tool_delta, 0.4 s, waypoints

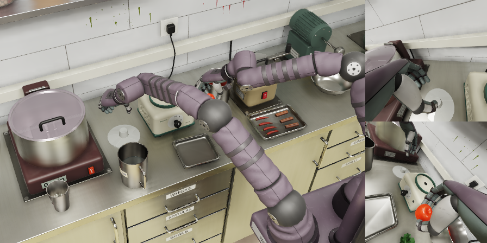R 134 1203 1362, -5 100 4, -88 -6 47, 36, tips 14 14 139, 21 65 141, 4 66 140, -12 59 136, -27 62 121. L -209 1226 1325, 16 94 31, 89 0 -45, 51, tips 15 -8 140, 21 -72 141, 4 -76 141, -13 -73 136, -27 -76 121. Camera 1399, 2 70 72, 100 -3 0

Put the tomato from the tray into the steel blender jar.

R343536507491497529486t500511498i500493498m500496499r500500500l500500500 L479496579500500501510t500505500i500492500m500496500r501493500l500493499
